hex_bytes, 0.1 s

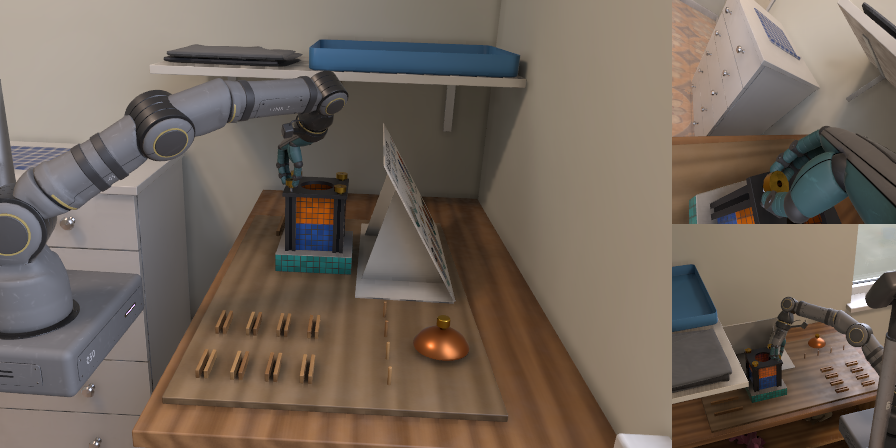R -81 340 1198, 0 100 0, -55 0 83, 18, tips 12 23 104, 20 52 106, 5 54 105. Base. Camera 1344, 1 34 94, 100 -3 0

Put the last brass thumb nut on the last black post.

800800819800800800F58800800800800800800800800800800800800
